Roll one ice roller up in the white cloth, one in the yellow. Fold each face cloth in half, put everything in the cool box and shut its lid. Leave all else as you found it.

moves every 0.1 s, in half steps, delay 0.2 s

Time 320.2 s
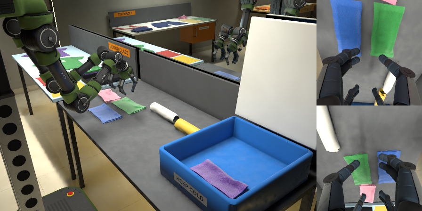C525 R451664662500600500420500440044t500469645i512530647m488530647e396647584 L431664689500600500580500560044t500531645i512470647m488470646e344646654

B500567500
B500565500
B500563500
B500560500
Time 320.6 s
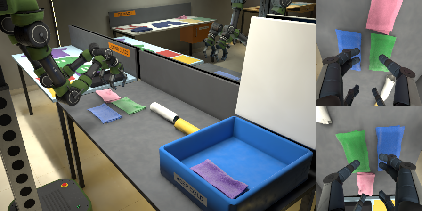C525 R434664685500600500420500440044t500469645i512530647m488530647e378647607 L414664711500600500580500560044t500531645i512470647m488470646e327646677

B500557500
B499554500
B500551500
B500547500
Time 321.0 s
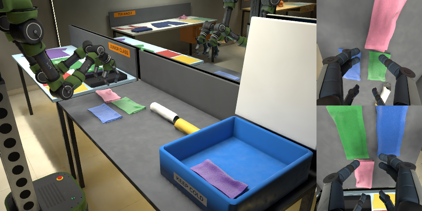C525 R419664704500600500420500440044t500469645i512530647m488530647e363647627 L399664731500600500580500560044t500531645i512470647m488470646e312646697

B500543500
B499540500
B500536500
B500532500
